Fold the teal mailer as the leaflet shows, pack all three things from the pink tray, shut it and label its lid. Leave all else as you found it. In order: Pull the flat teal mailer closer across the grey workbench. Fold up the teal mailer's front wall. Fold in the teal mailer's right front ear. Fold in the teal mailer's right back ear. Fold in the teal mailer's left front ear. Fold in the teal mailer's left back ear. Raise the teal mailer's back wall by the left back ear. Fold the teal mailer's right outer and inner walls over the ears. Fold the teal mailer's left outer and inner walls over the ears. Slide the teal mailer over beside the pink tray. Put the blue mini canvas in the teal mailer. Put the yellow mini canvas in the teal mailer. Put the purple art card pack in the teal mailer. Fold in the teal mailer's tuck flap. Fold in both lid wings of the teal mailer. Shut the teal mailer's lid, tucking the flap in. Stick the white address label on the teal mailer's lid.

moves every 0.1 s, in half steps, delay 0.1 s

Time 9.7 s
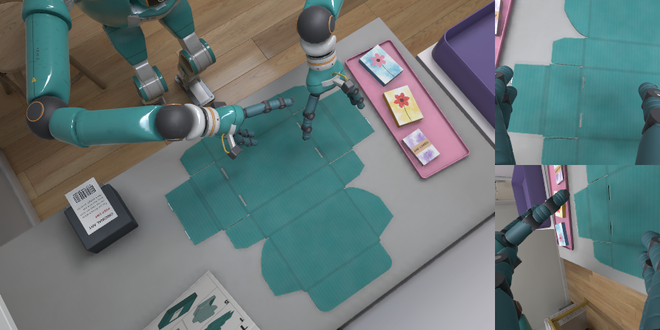C573 R513740347578560519447579471126t500425646i512574647m488574647e398730348 L551745354527584452417495445126t500575645i512426647m488426647e555711453

R467532438451498540500e522466504
R461524437457502539500e516466505
R461510441461504535500e514466505
R462508445466504533500e514474505
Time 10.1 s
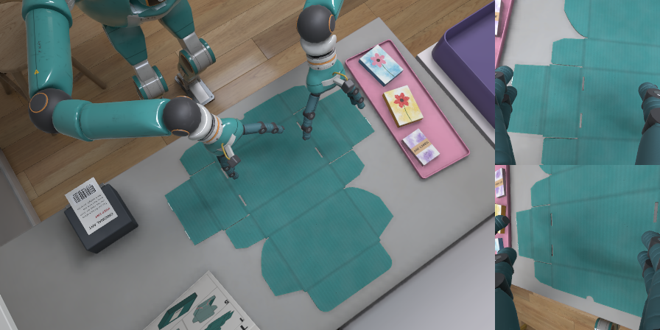C573 R505747333556582494428546448126t500425646i512574647m488574647e402723349 L551745354527584452417495445126t500575645i512426647m488426647e555711453

R464496449470504530500e516476505 L500498500
R467494456476504526500e512478505
R469494464480504522500e506482504
R474488472483504517500e504482504
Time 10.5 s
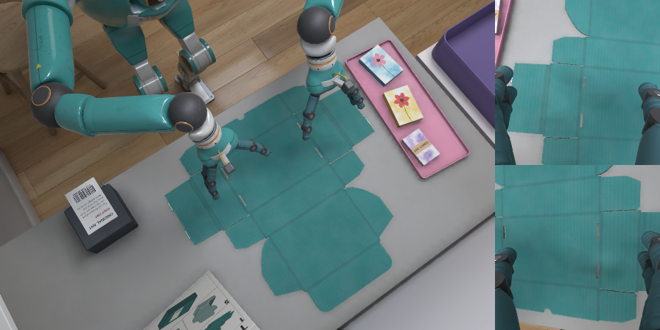C573 R497746321538589475419518444126t500425646i512574647m488574647e405718350 L551745354527584452417495445126t500575645i512426647m488426647e555711453

R478498478489504515500e508494501
R489488485491502509500e506494504
R491498491494502506500
hold
